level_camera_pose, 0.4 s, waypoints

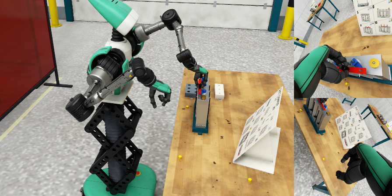R 54 660 1134, -2 100 0, 91 2 41, 14, tips 15 26 124, 15 67 125, 6 44 74, -10 40 66, -21 39 59. L 297 762 1524, 1 100 10, -92 5 -39, 8, tips 14 -34 124, 24 -57 126, 5 -57 126, -10 -43 56, -22 -41 51. Base. Camera 1012, 0 49 87, 100 0 0
R514665534498600500591502541014t500500500i500500500m500500500r500500500l500500500 L574690631501600510408505461008t500500500i500500500m500500500r500500500l500500500 B500500500

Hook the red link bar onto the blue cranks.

Rm500499500 L574691631501600510408505461013t500503500i500497500m500497500r500500499l501501501
